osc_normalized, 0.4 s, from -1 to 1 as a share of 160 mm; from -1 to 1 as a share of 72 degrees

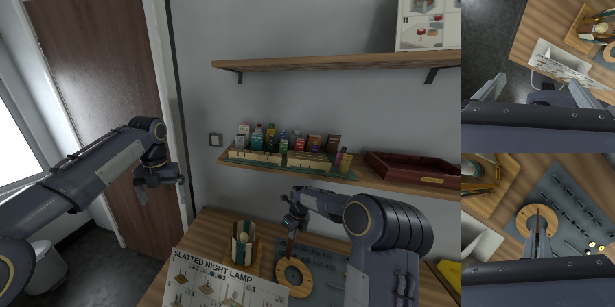R 521 -302 981, 0 0 -100, 41 -91 0, 4. L 456 185 1260, 0 0 -100, 0 -100 0, 110. Base. Camera 65 -5 1592, 91 -5 -41, -5 -100 0

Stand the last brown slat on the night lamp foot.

[0.234, 0.507, 0.009, -0.001, 0.000, -0.131, 1.00, -0.001, 0.002, 0.000, 0.000, 0.000, 0.000, -1.00, 0.000, 0.000, 0.000]
